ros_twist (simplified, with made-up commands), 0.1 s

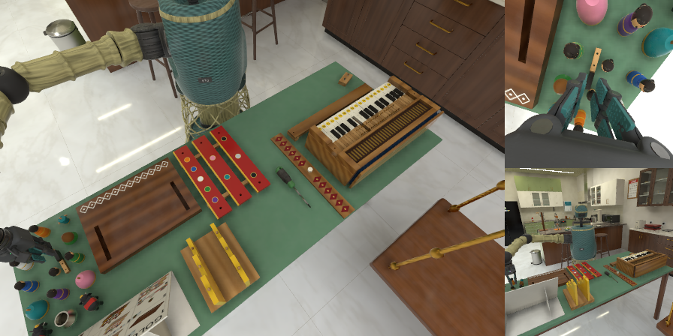R 888 -525 90, -1 0 -100, 61 -79 0, 19. Base. Camera 1100 132 890, -49 4 -87, 10 100 -1

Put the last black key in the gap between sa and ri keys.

twist: {linear: {x: 0.003, y: -0.010, z: -0.055}, angular: {x: 0.00, y: 0.00, z: 0.00}}
gripper: {position: 0.019}
cmd_vel: {linear: {x: 0.000, y: 0.000}, angular: {z: 0.00}}
